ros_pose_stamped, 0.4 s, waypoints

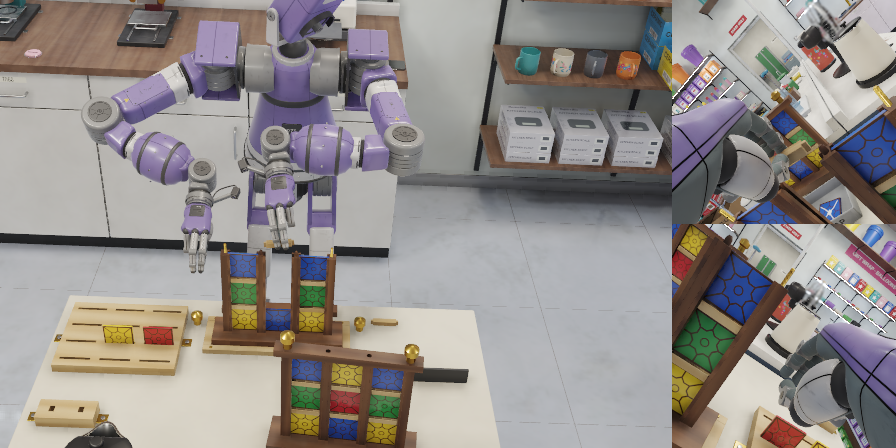R 489 -185 161, 49 0 -87, 87 1 49, 13, tips 19 63 113, 21 91 126, 4 91 125, -10 38 59. L 528 0 271, 41 17 -90, -91 -3 -42, 12, tips 20 -64 112, 21 -85 125, 4 -97 125, -10 -38 59. Base. Camera 2001 85 1367, -81 2 -58, -1 100 5
right_pose: {position: {x: 0.4889, y: -0.1847, z: 0.1605}, orientation: {x: 0.682, y: 0.687, z: 0.178, w: 0.178}}
right_gripper: {position: 0.0130}
right_thumb: {thumb_x: 0.0194, thumb_y: 0.0631, thumb_z: 0.1127}
right_index: {index_x: 0.0211, index_y: 0.0912, index_z: 0.1256}
right_middle: {middle_x: 0.0042, middle_y: 0.0910, middle_z: 0.1253}
right_ring: {ring_x: -0.0098, ring_y: 0.0376, ring_z: 0.0587}
left_pose: {position: {x: 0.5282, y: -0.0002, z: 0.2705}, orientation: {x: -0.713, y: 0.664, z: -0.092, w: 0.207}}
left_gripper: {position: 0.0117}
left_thumb: {thumb_x: 0.0202, thumb_y: -0.0642, thumb_z: 0.1117}
left_index: {index_x: 0.0210, index_y: -0.0848, index_z: 0.1252}
left_middle: {middle_x: 0.0039, middle_y: -0.0970, middle_z: 0.1255}
left_ring: {ring_x: -0.0097, ring_y: -0.0379, ring_z: 0.0587}
base: {forward: 0.0000, left: 0.0000, turn_left: 0.000}

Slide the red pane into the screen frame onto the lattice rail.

right_pose: {position: {x: 0.5713, y: -0.2600, z: 0.1271}, orientation: {x: 0.688, y: 0.688, z: 0.165, w: 0.162}}
right_gripper: {position: 0.0131}
right_thumb: {thumb_x: 0.0192, thumb_y: 0.0625, thumb_z: 0.1125}
right_index: {index_x: 0.0212, index_y: 0.0911, index_z: 0.1251}
right_middle: {middle_x: 0.0042, middle_y: 0.0906, middle_z: 0.1256}
right_ring: {ring_x: -0.0099, ring_y: 0.0374, ring_z: 0.0590}
left_pose: {position: {x: 0.5289, y: -0.0001, z: 0.2704}, orientation: {x: -0.713, y: 0.664, z: -0.092, w: 0.206}}
left_gripper: {position: 0.0000}
left_thumb: {thumb_x: 0.0205, thumb_y: -0.0677, thumb_z: 0.1095}
left_index: {index_x: 0.0207, index_y: -0.0753, index_z: 0.1243}
left_middle: {middle_x: 0.0040, middle_y: -0.0971, middle_z: 0.1255}
left_ring: {ring_x: -0.0097, ring_y: -0.0380, ring_z: 0.0586}
base: {forward: 0.0002, left: 0.0001, turn_left: 0.000}
